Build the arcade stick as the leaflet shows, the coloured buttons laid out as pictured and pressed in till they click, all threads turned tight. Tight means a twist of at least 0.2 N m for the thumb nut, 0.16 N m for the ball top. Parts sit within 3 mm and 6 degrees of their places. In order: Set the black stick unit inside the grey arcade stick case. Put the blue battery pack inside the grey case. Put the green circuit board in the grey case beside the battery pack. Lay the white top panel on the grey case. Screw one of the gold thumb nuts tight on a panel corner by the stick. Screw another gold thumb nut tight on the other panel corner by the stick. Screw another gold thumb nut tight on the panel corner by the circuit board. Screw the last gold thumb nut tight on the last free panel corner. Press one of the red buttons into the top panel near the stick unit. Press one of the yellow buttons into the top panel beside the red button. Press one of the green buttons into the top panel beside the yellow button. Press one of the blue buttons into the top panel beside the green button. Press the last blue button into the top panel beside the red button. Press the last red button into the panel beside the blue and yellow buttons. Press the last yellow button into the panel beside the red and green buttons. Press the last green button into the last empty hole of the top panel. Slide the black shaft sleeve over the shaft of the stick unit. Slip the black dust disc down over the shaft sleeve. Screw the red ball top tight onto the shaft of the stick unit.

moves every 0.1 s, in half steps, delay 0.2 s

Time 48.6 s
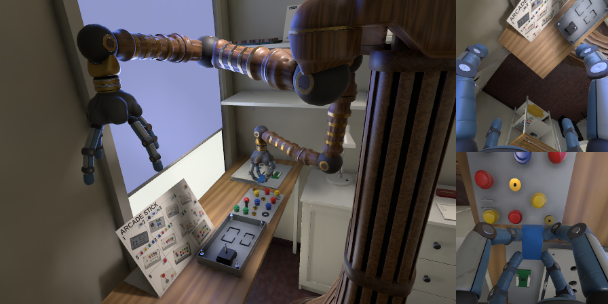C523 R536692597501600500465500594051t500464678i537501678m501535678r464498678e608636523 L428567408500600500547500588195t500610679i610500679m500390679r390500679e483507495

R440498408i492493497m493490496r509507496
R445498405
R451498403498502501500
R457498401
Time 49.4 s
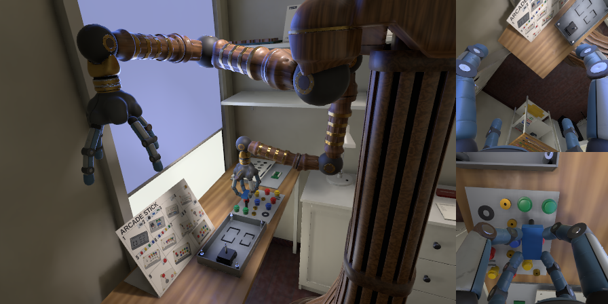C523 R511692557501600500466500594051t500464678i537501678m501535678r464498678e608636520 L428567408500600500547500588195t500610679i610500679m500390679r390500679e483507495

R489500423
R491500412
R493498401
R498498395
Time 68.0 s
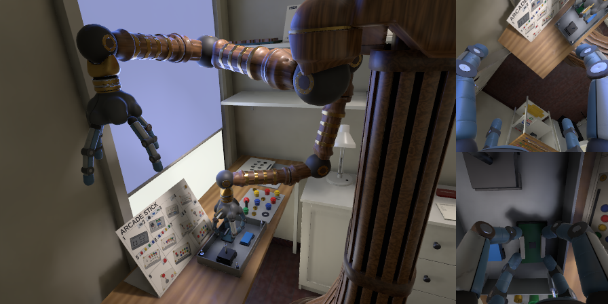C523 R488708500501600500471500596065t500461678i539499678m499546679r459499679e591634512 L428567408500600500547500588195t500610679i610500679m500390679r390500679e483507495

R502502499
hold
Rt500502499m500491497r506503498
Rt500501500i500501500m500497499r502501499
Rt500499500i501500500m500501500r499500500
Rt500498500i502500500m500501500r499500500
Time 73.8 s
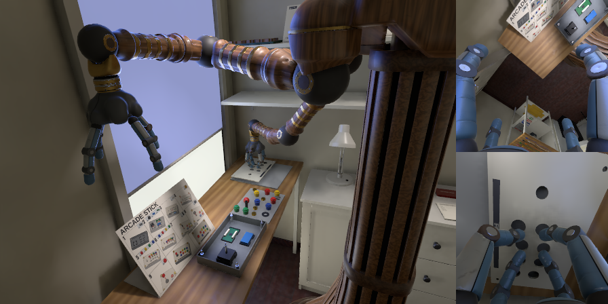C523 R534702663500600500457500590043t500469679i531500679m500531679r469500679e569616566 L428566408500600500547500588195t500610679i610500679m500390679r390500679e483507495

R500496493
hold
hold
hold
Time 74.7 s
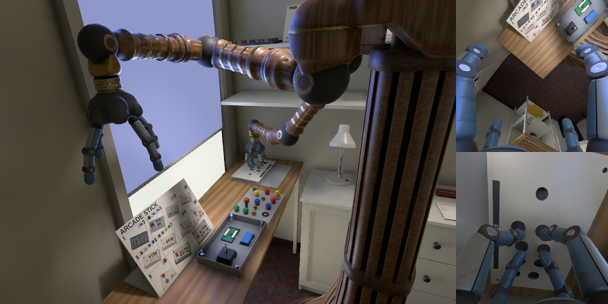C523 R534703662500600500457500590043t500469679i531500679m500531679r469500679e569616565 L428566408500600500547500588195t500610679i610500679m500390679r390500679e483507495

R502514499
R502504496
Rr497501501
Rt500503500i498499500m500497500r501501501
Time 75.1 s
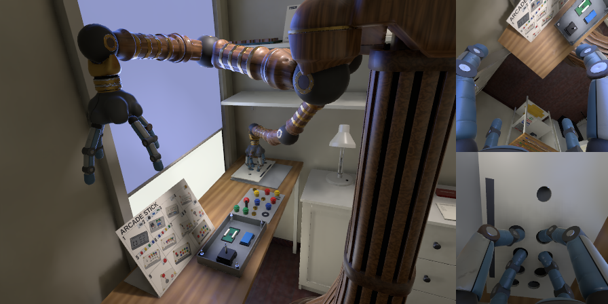C523 R534708663501600500457501590043t500468679i530501679m500531679r471499678e569615567 L428566408500600500547500588195t500610679i610500679m500390679r390500679e483507495

Rt500505500i496499500m500495500r503501501
Rt500501500m500495500r504501501
Ri496499500m500500499r504500500
Rt500499499i496500500r505500500
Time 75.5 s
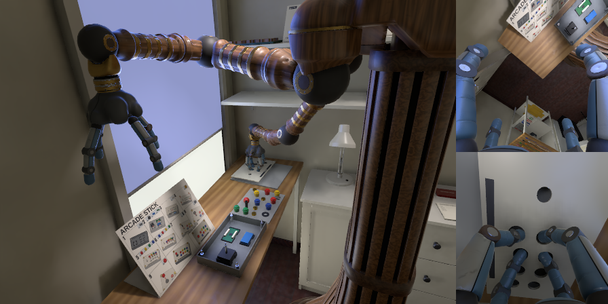C523 R534708662500600500457500590040t500470679i527501678m500530679r473500679e570615567 L428566408500600500547500588195t500610679i610500679m500390679r390500679e483507495

Ri496500500r505500499
Ri496500500r505500500
Ri495500500r502500500
Rt500503499i496500498m499496499r504500498
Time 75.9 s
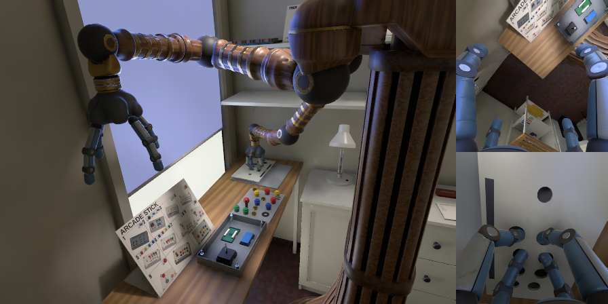C523 R534709662500600500457500590041t500469679i523500679m501530679r478500679e570616567 L428566408500600500547500588195t500610679i610500679m500390679r390500679e483507495

Rt500510495i486500491m499485493r515501491
Rt500517492i476499485m499475487r524501485
Rt500518491i475499484m499473485r527501483
Rr525502484
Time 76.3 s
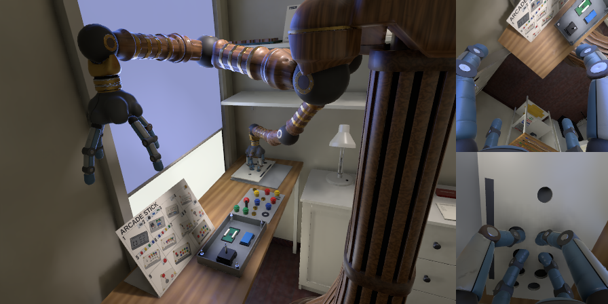C523 R534709662500600500457500590037t500471678i519501677m501528678r481499678e570616566 L428566408500600500547500588195t500610679i610500679m500390679r390500679e483507495

Rm499475486
Ri476498485
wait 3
R501494497
R501492497
hold
hold
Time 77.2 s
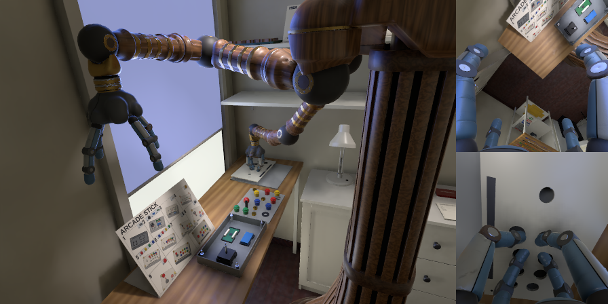C523 R534709662500600500457500590035t500473677i518501677m501527677r482499677e570616566 L428566408500600500547500588195t500610679i610500679m500390679r390500679e483507495

Rt500517491i477497486r524503485
hold
R502490496
R502474496
R500456493
R495442479501498502500
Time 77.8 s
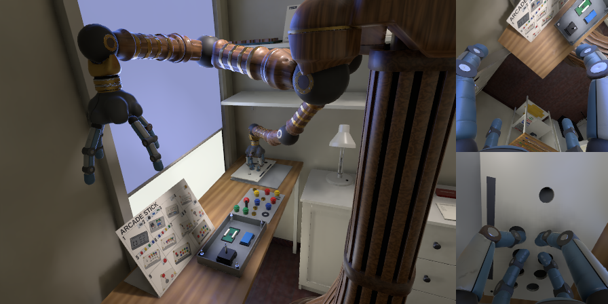C523 R534708662501600500457500590035t500473677i519501677m501527677r483499677e570616566 L428566408500600500547500588195t500610679i610500679m500390679r390500679e483507495

R492436457
R488452429i477496485m499474485r523504485
R481476404e512532432
R477490392
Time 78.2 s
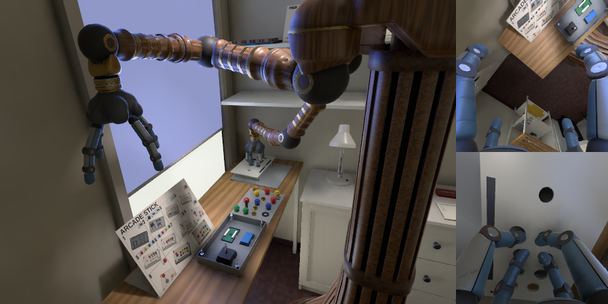C523 R533697658500600501456499590035t500473677i519501677m501527677r483499677e571619560 L428566408500600500547500588195t500610679i610500679m500390679r390500679e483507495

R478490389497498499500
R479492391
R479492394
R479492391
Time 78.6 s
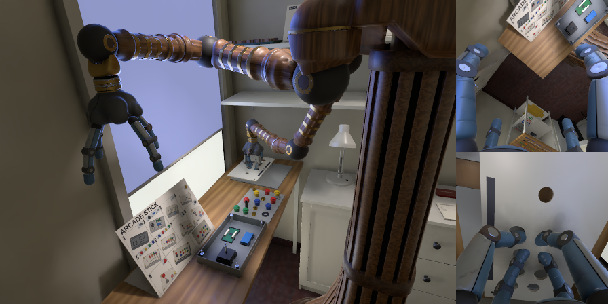C523 R528694636500600501456499590035t500473677i519501677m501527677r483499677e577628543 L428566408500600500547500588195t500610679i610500679m500390679r390500679e483507495

R479490391497498499500
R479492391
R477492392498498501500
R477492392i477496486m498474485r523505486
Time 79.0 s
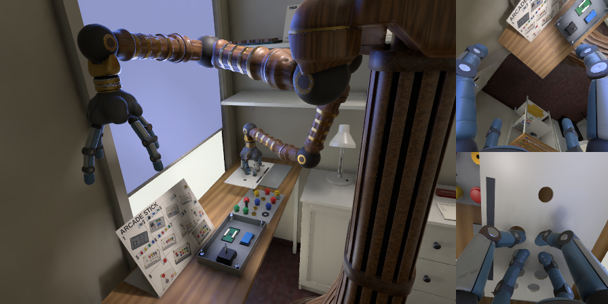C523 R523692613500600501455499589035t500473677i519501677m502527677r483499677e588633531 L428566408500600500547500588195t500610679i610500679m500390679r390500679e484507495

R479490391
R480490393
R477492392497498499500
R477492392
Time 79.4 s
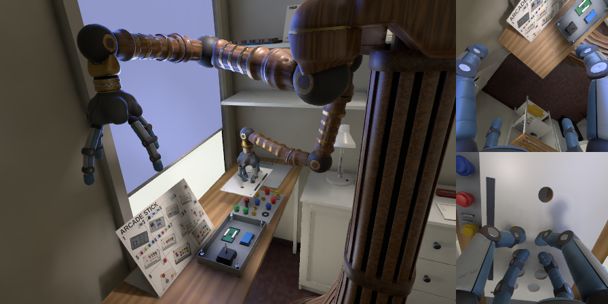C523 R518690590500600501454499589035t500473677i519501677m501527677r483499677e598635524 L428566408500600500547500588195t500610679i610500679m500390679r390500679e483507495

R477490392
R480490393
R480490393498498501500
R480492393
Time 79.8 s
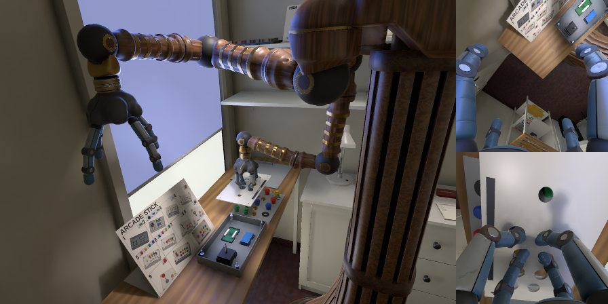C523 R512689567501600501453499588035t500473677i519501677m502527677r483499677e605636521 L428566408500600500547500588195t500610679i610500679m500390679r390500679e483507495

R477490392
R478490394
R478490394498498501500
R478490394t501518490i477495486m497474484r522505486
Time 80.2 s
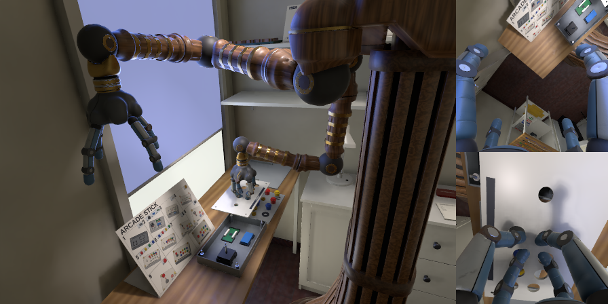C523 R507687543500600501453499588035t500473677i519501677m502527677r483499677e607636519 L428566408500600500547500588195t500610679i610500679m500390679r390500679e483507495

R478488394497498499500
R480488395
R481490394498498501500
R481490394
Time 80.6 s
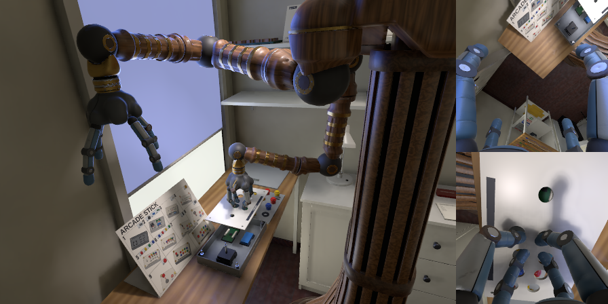C523 R502685520500600501452500588034t500473677i519501677m501527677r483499677e604636517 L428567408500600500547500588195t500610679i610500679m500390679r390500679e483507495

R481488397
R481490404498498501500
R484496416
R491512448t501518490m496474485r522506487
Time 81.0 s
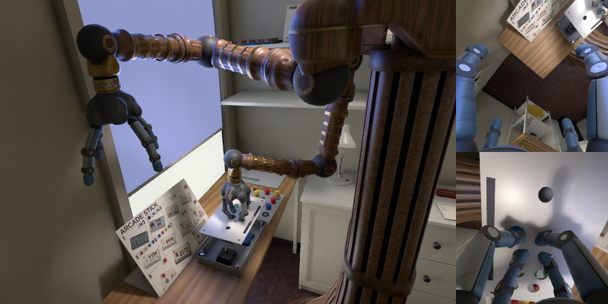C523 R497684497500600501451500587034t500473677i519501677m501527677r483499677e598635514 L428567408500600500547500588195t500610679i610500679m500390679r390500679e483507495

R498524479
R503516498
R504504502
hold
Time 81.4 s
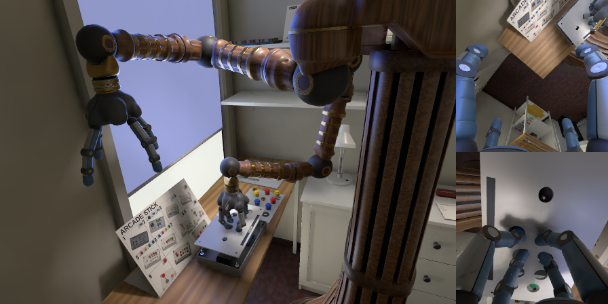C523 R494687484501600501450500587034t500473677i519501677m501527677r483499677e593635512 L427567407500600500547500588195t500610679i610500679m500390679r390500679e483507495

hold
hold
hold
Rt501518490i478494487
